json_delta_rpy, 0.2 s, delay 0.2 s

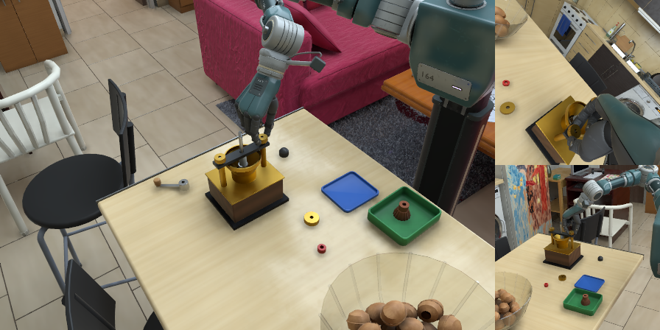R 511 -175 171, -1 -1 -100, 98 18 -1, 8, tips 15 30 124, 16 64 125, 7 44 69, -9 40 61, -21 40 55. Camera 1013 424 796, -45 -59 -67, -76 65 -7

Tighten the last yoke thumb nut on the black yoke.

{"arm": {"position": {"x": -0.3, "y": 1.1, "z": -0.2}, "rotation": {"roll": 0.0, "pitch": -0.3, "yaw": -22.7}, "grip": 0.00, "middle": {"middle_x": 0.0, "middle_y": 0.0, "middle_z": -1.8}, "ring": {"ring_x": -1.0, "ring_y": 0.9, "ring_z": -1.3}, "little": {"little_x": -0.3, "little_y": 0.8, "little_z": -1.1}}}
